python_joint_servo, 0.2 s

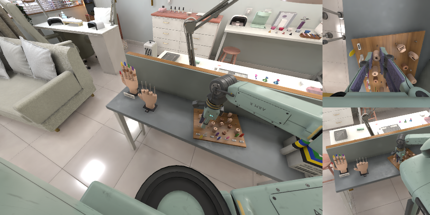R joints 71 109 -93 124 -76 78 -42, 620 -61 56, 0 0 -100, 100 5 0, 17. Torso joints 618. Base. Camera 229 27 565, 61 23 -75, 35 -93 0
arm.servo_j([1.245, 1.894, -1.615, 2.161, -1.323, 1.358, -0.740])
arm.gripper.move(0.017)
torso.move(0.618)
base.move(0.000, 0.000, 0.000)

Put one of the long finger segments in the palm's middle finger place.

arm.servo_j([1.178, 1.893, -1.510, 2.133, -1.265, 1.452, -0.673])
arm.gripper.move(0.010)
